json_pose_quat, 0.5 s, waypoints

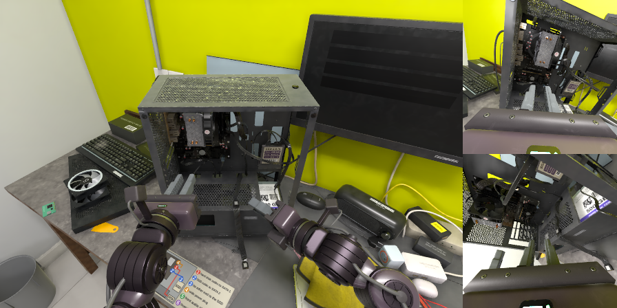R 494 -62 245, 75 60 -26, 7 -47 -88, 20. L 507 103 319, 98 -17 -11, -15 -97 17, 19. Base. Head 0 38. Camera 140 0 681, 79 0 -61, 0 -100 0
{"right": {"position": [0.494, -0.062, 0.245], "rotation": [0.482, -0.771, 0.188, -0.372], "gripper": 0.020}, "left": {"position": [0.507, 0.103, 0.319], "rotation": [0.114, 0.744, 0.002, 0.659], "gripper": 0.019}, "base": [0.000, 0.000, 0.000], "head": [-0.001, 0.658]}

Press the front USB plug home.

{"done": true}
